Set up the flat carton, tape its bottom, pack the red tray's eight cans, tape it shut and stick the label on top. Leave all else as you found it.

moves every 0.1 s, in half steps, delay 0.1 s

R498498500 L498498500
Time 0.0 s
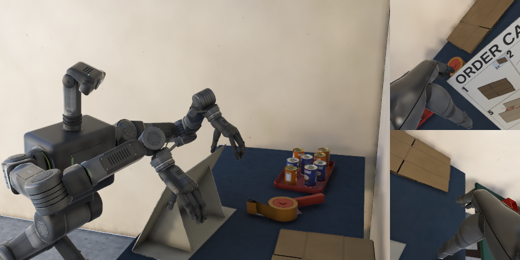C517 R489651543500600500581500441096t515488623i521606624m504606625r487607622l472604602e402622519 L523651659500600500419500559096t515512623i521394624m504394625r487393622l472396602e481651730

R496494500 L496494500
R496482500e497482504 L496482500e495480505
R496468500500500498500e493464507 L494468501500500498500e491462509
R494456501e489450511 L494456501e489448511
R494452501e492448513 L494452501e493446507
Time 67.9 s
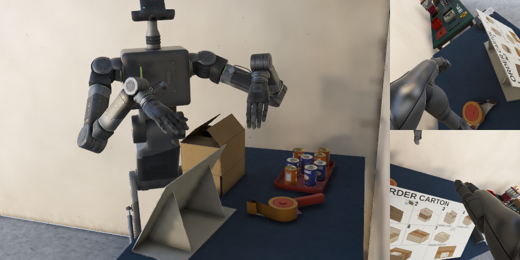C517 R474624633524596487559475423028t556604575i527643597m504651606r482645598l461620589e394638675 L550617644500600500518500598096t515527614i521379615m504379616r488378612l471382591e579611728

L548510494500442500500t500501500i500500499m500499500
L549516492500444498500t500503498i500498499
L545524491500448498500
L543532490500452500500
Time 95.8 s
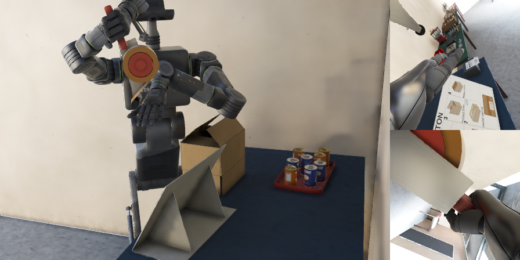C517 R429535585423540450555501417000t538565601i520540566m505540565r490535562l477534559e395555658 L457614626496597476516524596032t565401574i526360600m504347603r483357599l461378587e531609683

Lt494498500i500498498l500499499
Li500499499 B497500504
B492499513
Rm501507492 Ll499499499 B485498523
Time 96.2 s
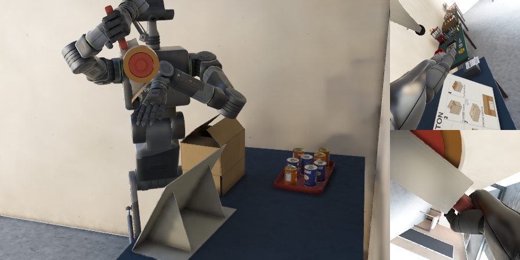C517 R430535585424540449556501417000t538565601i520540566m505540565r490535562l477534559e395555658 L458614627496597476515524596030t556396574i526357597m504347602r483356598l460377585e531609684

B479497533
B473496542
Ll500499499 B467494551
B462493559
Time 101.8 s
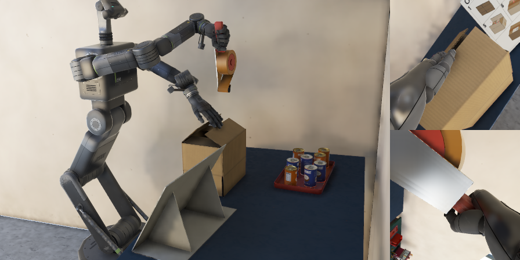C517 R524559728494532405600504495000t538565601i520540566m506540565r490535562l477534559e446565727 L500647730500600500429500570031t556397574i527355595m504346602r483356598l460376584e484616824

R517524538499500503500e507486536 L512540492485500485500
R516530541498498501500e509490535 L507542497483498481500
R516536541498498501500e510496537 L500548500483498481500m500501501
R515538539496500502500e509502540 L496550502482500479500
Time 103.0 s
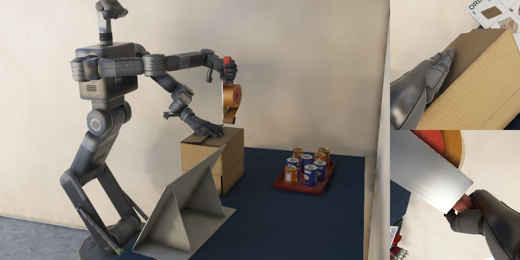C517 R532597743493522403599509495000t538565601i520541566m506540565r490536562l477534559e452578741 L504665727526593474433537565029t554395573i527356596m504345601r482354597l460377584e477633835

Lt501502503i500505505r500501502
R497496499t495509495 Lm500502502
L499512503i500505506m501503503
R499496498 Lt502502503i500505506
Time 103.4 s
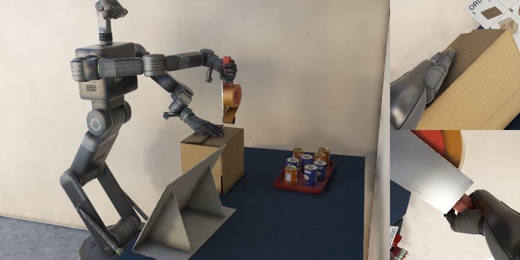C517 R532597743493522403599509495000t538565602i520541566m506540565r491536562l477534559e452578741 L503665727526593474433537565028t554395574i527357597m504346602r482355597l460377585e477633834

R498496496 L499514503506502504500t503502502i500505505
R498496496 L497514503i500504504m501501501
Lt500502503
Rm500506491 Lt503503503m501501500r500500499
Lt503502502r500501500
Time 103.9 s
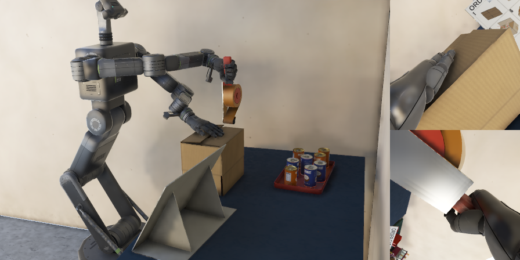C517 R532597743493522403599509495000t538565602i520541566m506540565r491536562l477534559e452578741 L504665727526593473434538565028t554396575i527358598m504347603r482355598l460378585e477633835

Rt496509495i501504488r499505488 Li500503503m501501500r500499498
Lt503502502m500501499r500500499
R496530495503498501500 Lm500500498
R491580491505494502500 Lt504503502m500500497r500500501
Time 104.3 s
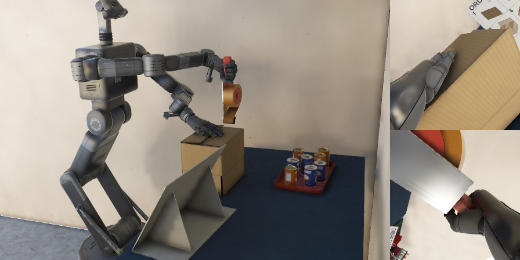C517 R532597743493522403599509495000t538565602i520541566m505540565r490536562l477534559e452578741 L504665727526593473434537565029t555396575i527357597m504346602r482355597l460378585e477633835

R488598483506494504500 Li499503503
R485570476 Lt504503501m500499496
R483530472t496509494 Lm500500497
R482508469502498499500 Lt504502501i499504505m500501502
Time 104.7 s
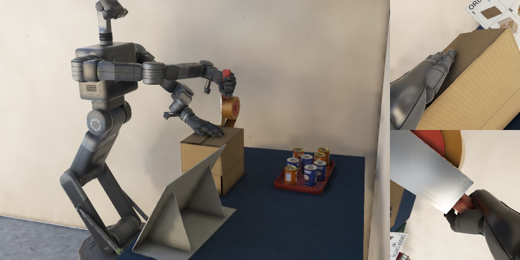C517 R531612740495524403599511498000t538565602i520541566m505540565r490536562l477534559e451587736 L504666727526593474434537565030t555396575i527356596m504345598r482354596l460378585e477633835

R486490473 Lm500502504r500502502
R489478481m500507492 Lm500502504
R494468487i501504488 L502510504m500503505
R497462493 Lt501502502i498505505m500504506
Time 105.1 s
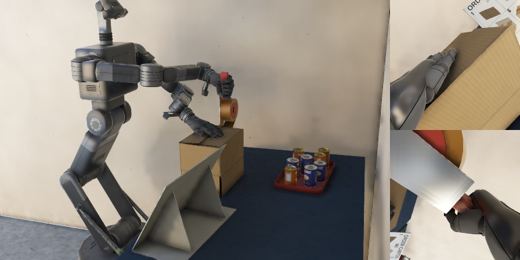C517 R529612736497526403600510499000t539566601i520541566m505540565r490536562l477534559e450587730 L503666726526593474434537566031t558397574i528356596m505346599r483354596l460378585e477633834

R497460493 Li497505505r498502502
R494460492499500503500t495508496 Lt500501502m500502503
R492464486501500502500 Lt501501502i497504505
R490466483504500498500 Lt500501502
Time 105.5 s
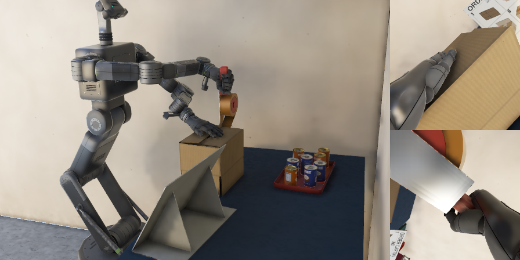C517 R528606736497526404600510499000t539566601i521541566m505540565r490536562l477534559e449584729 L503665726526593474434537566030t558397574i528357597m504346601r483355597l460378585e477633834

R488472477504500498500 Lt499501502i497504505
R488480473505500498500 Lm500501502
R487490471506500499500m501506492 Li497503504
R484496470506500499500 Lt499501502i497503503m500503503r499502502
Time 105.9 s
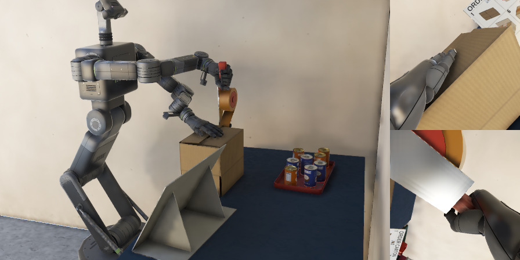C517 R527601732497531405600507500000t538565602i521541566m505540565r490536562l477534559e448581725 L503665726526593474434537566030t557396574i527356597m504345601r482355597l460378585e477633834

R484498470505500498500
R484496468505502498500 Lt499501502i497504504m501503503
R482498464506500499500
R480502461504500500500 Lt499500501
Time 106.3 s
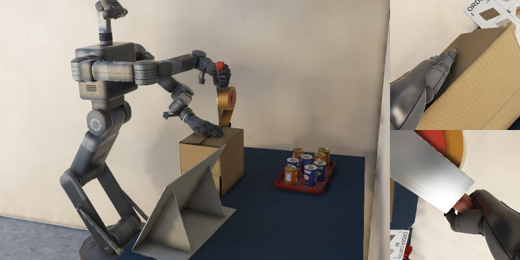C517 R525601727498537407600504500000t538566602i521541566m506540565r490536562l477534559e445582718 L503665726526593473435537566031t556397575i527357598m504346601r482355597l460378585e478633834

R479508457504500500500t496507496
R479510457504500500500 Li498503502
R480510459504498500500r500506488 Lt499499499i498503502m502503503
R481510462505498498500 Li498503502
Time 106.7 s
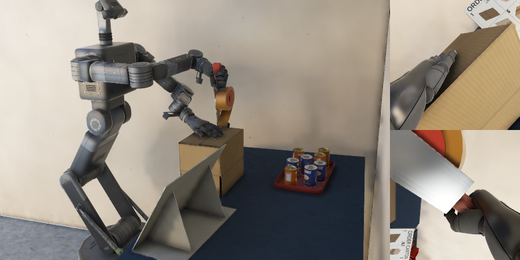C517 R521602720499543410600501499000t538565602i521541566m506540565r490536562l477534559e441584711 L503665726526593474435537566031t556397576i526357598m504346601r482355597l460378585e478633835

R482510464505500498500 Lt500499498i498503501r500502502
R482510464506500499500 Li498502500
R484508470506500499500e476502471 L502510505i498501499m502503504
R488506479504500498500e481496478 L502504505r499503504
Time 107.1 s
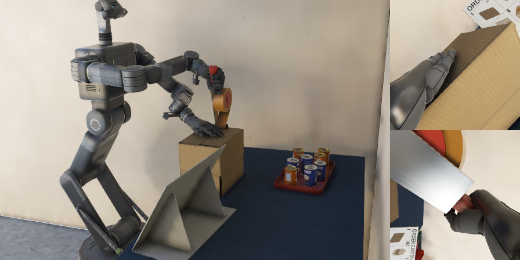C517 R518604713500548412600499500000t539565602i521541566m506540565r491536562l477534559e435586703 L503666726526593474435537566030t555396574i527356596m504345600r482355597l460378585e477633835

R492504488i500504487m500507492e491498489 L502500505i499500499
L502496504m501505506r499503504
R497502499499500503500 L502492504i499503503
L502490504i501500502m500505505
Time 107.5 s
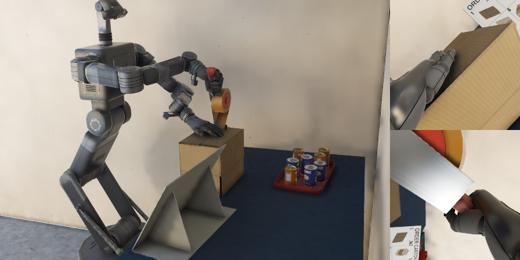C517 R516605709501551414600497500000t539565602i520541566m505540565r491536562l477534559e433585700 L503665726526593475434536566030t555396574i526356594m505346601r483355597l460378585e478633834

R497502499 L500488504
R496502502498498501500r499505488 L499486503i501499501
R496502502 L499486503m499503503r500500499
R498502501498500501500 L499484503r500498498
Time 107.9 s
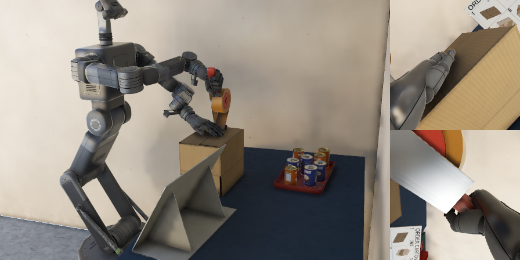C517 R516605709501552414600497500000t538565602i520541566m505540565r491536562l477534559e432586700 L503664727525594476434535566029t555396574i526356596m506349604r482357600l460378585e478632834

R497502499 L494486507501500502500i500500499m499498498r501498498
L488488512503502503500i501499498m499496497
L481490517504504505500m499497497
R497502499499500503500 L479490518504506505500i500499498r500500499
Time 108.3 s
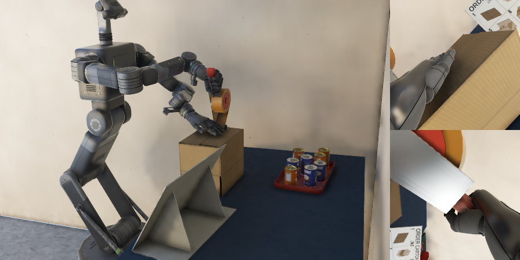C517 R516605709502552415600497500000t538565602i520541566m505540565r490536562l477534559e432586699 L502661728524594477433533567029t555396574i526357598m505348603r482355598l460378585e479631835

Ri501504488 L479492518506506504500m500500499e510490513
R497502499498500501500 L479492518507506506500i500498497
L479490518507506506500i500498497
R496502500498500501500 L479490518504504505500
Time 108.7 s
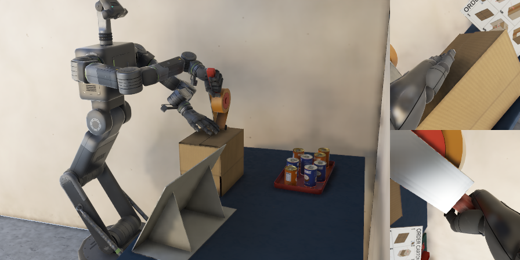C517 R516605708502553415600496500000t538565602i520541566m505540565r490536562l477534559e431586699 L498660731520596480435528571028t555396574i526359600m504347602r483356597l460378585e481630837

L479490518504504505500
R497502499 L480492520505504507500
R497502499499500503500 L480492520507506506500
L479492518506506504500
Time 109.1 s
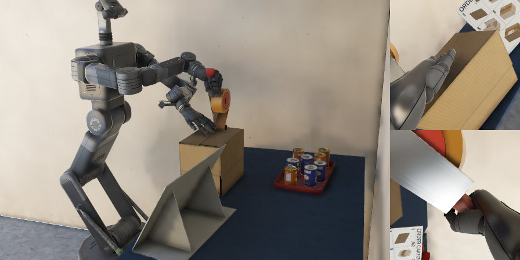C517 R516606708502553415600496500000t538565602i520541566m505540565r490536562l477534559e431586699 L494659735516597482436524573028t555396574i526359600m504347602r483355597l460378585e482629839

R497502499498500501500 L479492518506506504500
R497502499 L478492519504504505500
R497502499498500501500t495507497 L479492518504504505500
L479492518507506506500
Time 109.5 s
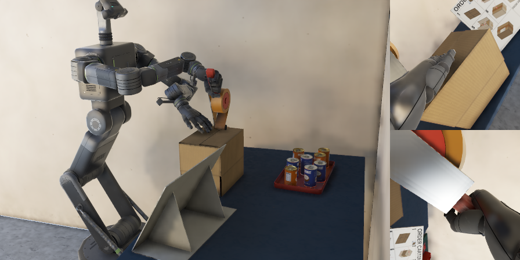C517 R515606707502554416600496499000t539565602i520541566m505540565r490536562l477534559e431586698 L490658738512598486439519577028t555396574i526359600m504347602r483355597l460378585e483629841

R497502499498500501500 L483494516
L488498512503502503500
L492506508
R498502501498500501500 L495508504503500503500
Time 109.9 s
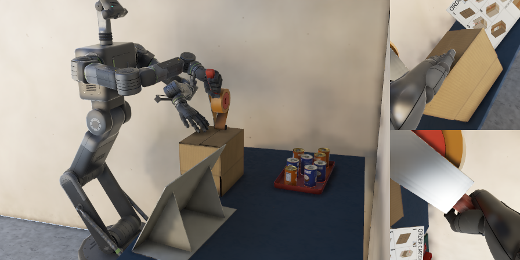C517 R515606707502555416600495499000t538565602i520541566m505540565r490536562l477534559e430587698 L487657741509599488440515579028t555396574i526359600m504347602r483355597l460378585e483628843

R497502499t496507495 L497508503
L499506503
L499508503
R498500501 L498508505501500502500m500501501
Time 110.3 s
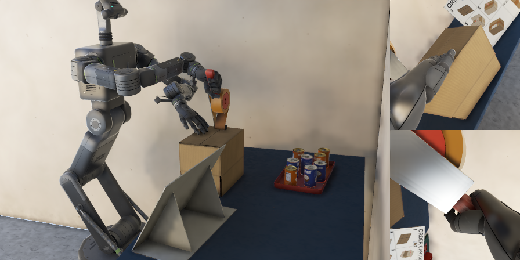C517 R515607707502555417600495499000t538565601i520541566m505540565r490536562l477534559e430587697 L487659742508599490440513579028t555396574i526359600m504347602r483355597l460378585e483629843

R497502499498500501500 L498510505m500501502
L498510505503500503500i501498497m500501502e503496501
R497502499 L498512505i501498497
R497500499e501510502 L498514505i501498497m500503504
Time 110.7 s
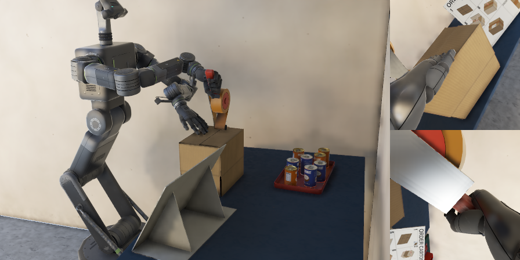C517 R515607706502556417600495499000t538566601i520541566m505540565r490536562l477534559e429587697 L486660742508599489440513579030t555396574i526357598m504344599r483355597l460378585e483629843

R491504484501498502500i501504487 L498514505
R481510462506498499500 Li501499497r500500501
R473514444509500496500t496506497 L499510503506500504500m500504505r500501502
R469516439509500496500 Li500500498
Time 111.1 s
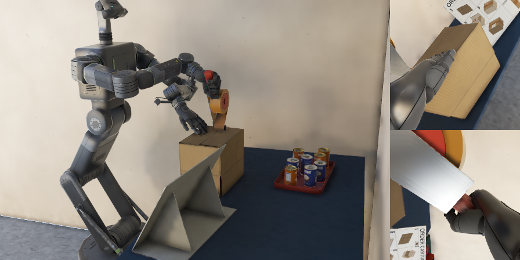C517 R514608704503558419600494500000t538566601i520541566m505540565r490536562l477534559e427589694 L486660743508599489441514579032t555396574i527355596m505343598r483354595l460378585e483629844

R471516439509500496500 Li501499497m499505506r499502503
R472516442509500496500 Li501499497m500506507
R472516442509500496500 Li501498495m500506507r499501501
R472514442509500496500 Li501498495m500507508r500502503
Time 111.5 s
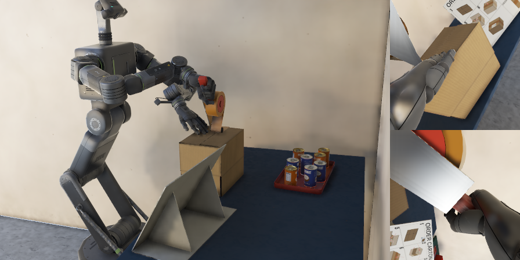C517 R508611692506565424599490499000t538565601i520541566m505540565r490536562l477534559e416592687 L486660742509599489441514579032t555396574i527355595m504343598r482354596l460378585e483629844

R471514440509500496500e446506472 Li501497494m500508509
R471516440509500496500e444500472 Li501497493m500509510r500503503
R469516439509500496500 Li501497495m500510511r500503503
R468518438511500495500 Li500502502m500511511r500501501
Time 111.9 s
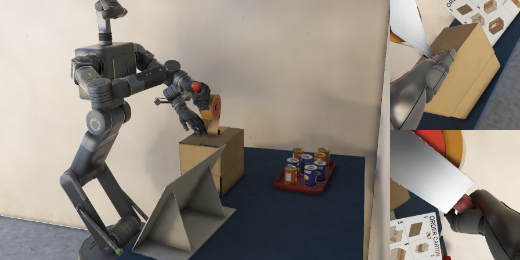C517 R503615680508571430599486498000t538565601i520541566m505540565r490536562l477534559e405594681 L486660742509599489441514579033t555396574i527353592m504344598r482354597l460378585e483629844

R469520435511500495500 Li499503505m500511512r500502502
R468518433511500495500 Li499504506m500511512r500503502
R475514450507500497500 Lr500503503
Lm501512513
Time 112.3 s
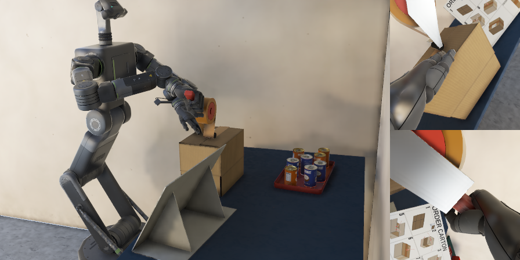C517 R497619667511577437598482496000t538565601i520541566m505540565r490536562l477534559e393595676 L486660742509599489441514579031t555396574i527355595m504344599r482355597l460378585e483629844

R497500499 Li500501501m501513513r501503503
Li500501501r501503503
Lm501513513r501503503
Lm501513513r501504504
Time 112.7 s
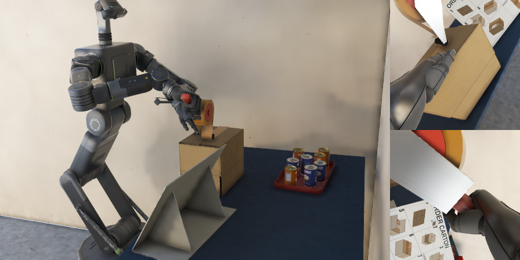C517 R495620664512578438598481496000t538565601i520541566m505540565r490536562l477534559e390595676 L486660742509599488441515579030t555396574i527356596m504345600r482356598l460378585e483629844

R498500496498500501500
R488506473504500498500 Lm501513513
R475514450507500497500r500506489
R467518436511500495500 Lm500514513
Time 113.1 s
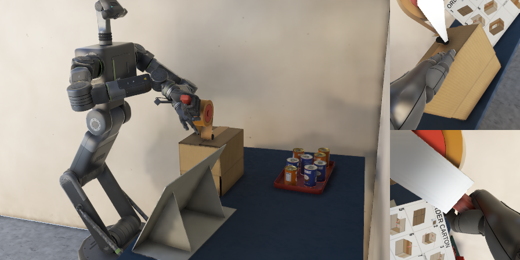C517 R494621661513579440598481496000t538565601i520541566m505540565r490536562l477534559e388595675 L487660742509599488441515579030t555396574i527356597m505346601r483357598l460378585e483629844

R467520436508500494500
R471518440507500495500e460490494
R476514451505500498500i501504488e470492496 Lm500513513r500502503
R479512457505500498500l500505485e477494497 Lm500513513
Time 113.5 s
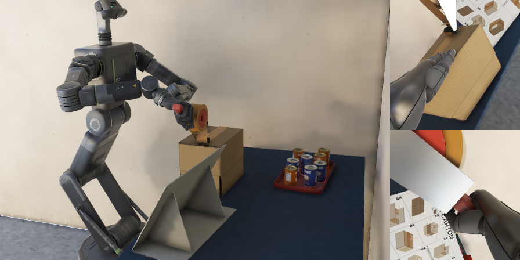C517 R488625649517583446597477494000t538565601i521541566m505540565r491536562l477534559e379595674 L486660742510599488441515579029t555396574i527357597m504347602r483357599l460378585e483629844

R485512465504500498500
R490508478 Lr500500501
R497502493498500501500 Lr500499500
hold
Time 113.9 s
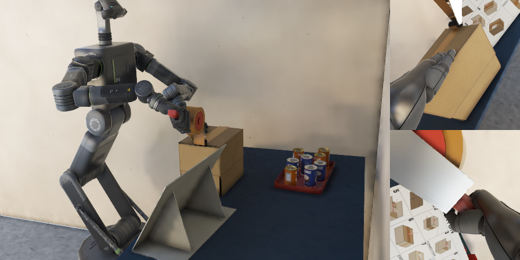C517 R485627643518584450597475493000t538565601i521541566m505540565r491536562l477534559e375594674 L486660742510599488441515579030t555396574i527357597m504346602r482356599l460378585e483629844

R501498502
hold
R496502495498500501500r499505488 Lm500514513r500500499
R490508487502500499500
R484512479504502498500
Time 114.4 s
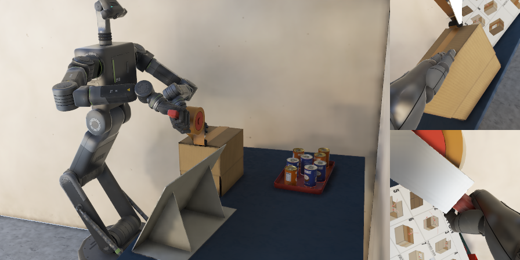C517 R485628643518585450597475493000t538565601i521541566m505540565r491536562l477534559e375594674 L486660742510599488441515579030t555396574i527357597m505346602r483356599l460378585e483629844

R481514476504502498500t495507497 Lr500498498
R486514484503500497500
R491516491505500496500 Lr500498497
R497522499507500497500i500504488 Lr500499497
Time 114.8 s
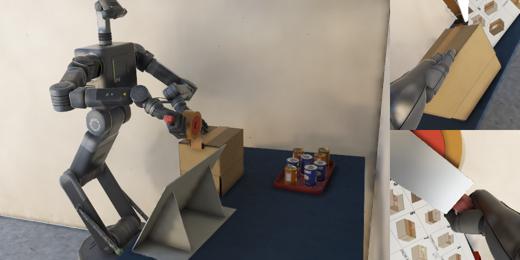C517 R482631638518586452596475491000t538565602i521541566m505540565r490536562l477534559e372594674 L486660742510599488441515579029t555396574i527357597m504347602r482356599l460378585e483629844

R499522503507500497500l501505485
R502520510507500497500
R506514515
R510508522t496508495
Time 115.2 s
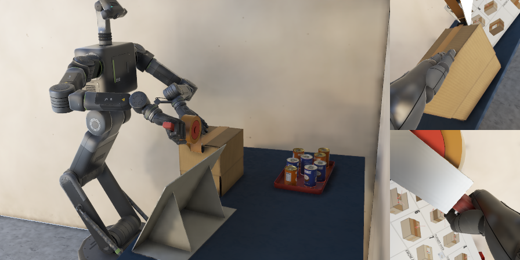C517 R481637638520587454596473491000t538565602i520541566m505540565r490536562l477534559e372596674 L486660742510599488441515579030t555396574i527357597m504347602r483356599l460378585e483629844

R513502529 Lm500514513
R510498528 Lr500498496
R510500522 Lm503513513r501498496
R507508516i501504487 Lr501497495
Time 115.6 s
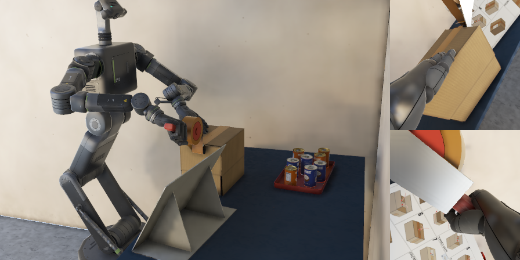C517 R482638640520587454596473491000t538565602i520541566m505540565r490536562l477534559e373597674 L487660742510599488440516578029t555396574i527357597m499348603r482356599l460378585e483629845

R506520513 Lr501496494
R506528513 Lr500495493
R506532513 Lm506512512r500498497
R508516518498500501500 Lm507512512
